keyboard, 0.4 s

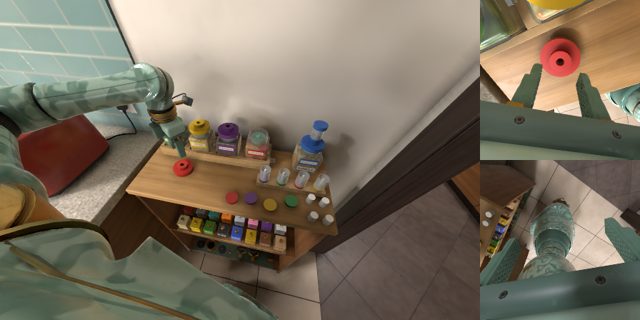R 404 139 -38, 1 100 0, 55 -1 -83, 110. L -203 366 376, 0 100 0, 67 0 -74, 46. Base. Head 27 48. Camera 463, 0 74 67, 100 0 0

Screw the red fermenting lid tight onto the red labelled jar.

L> a3 f30 s5 q15
